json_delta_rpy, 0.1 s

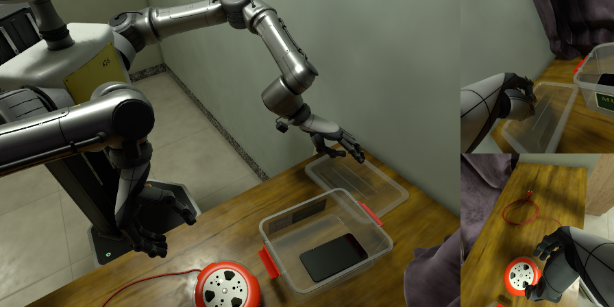R 502 -374 241, 66 -2 -75, -62 -58 -53, 57, tips 13 14 134, 25 87 135, 6 88 135, -11 88 131. L 773 -3 90, 19 -17 -97, -98 -10 -17, 32, tips 29 -90 94, 26 -136 123, 6 -141 129, -15 -136 122. Camera 696 -578 684, -24 66 -71, 96 26 -8

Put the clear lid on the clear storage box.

{"left": {"position": {"x": -0.4, "y": 0.3, "z": -18.4}}}
